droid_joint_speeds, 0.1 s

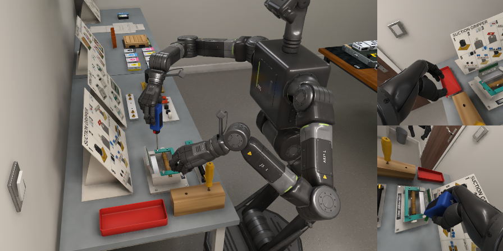R joints 81 42 -77 101 83 -61 5, 485 -84 227, -2 1 -100, 58 82 0, 35, tips 16 21 124, 24 71 125, 6 71 125, -10 43 56, -22 42 51. L joints 20 51 -7 128 50 -74 43, 445 240 242, 19 -35 -92, -98 0 -21, 26, tips 15 -26 125, 24 -67 125, 6 -67 125, -10 -40 66, -22 -39 60. Torso joints 343. Base. Camera 643 1067 964, -21 -81 -55, -97 24 2

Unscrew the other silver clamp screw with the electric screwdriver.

[0.00, 0.00, 0.00, 0.00, 0.00, 0.00, 0.00, 0.78, 0.000, 0.000, 0.000, 0.000, 0.000, 0.000, 0.000, 0.000, 0.000, 0.000, 0.000, 0.000, 0.000, 0.000, 0.000, 0.00, 0.00, 0.00, 0.00, 0.00, 0.00, 0.00, 0.73, 0.000, 0.000, 0.000, 0.000, 0.000, 0.000, 0.000, 0.000, 0.000, 0.000, 0.000, 0.000, 0.000, 0.000, 0.000, 0.000, 0.000, 0.000, 0.00]
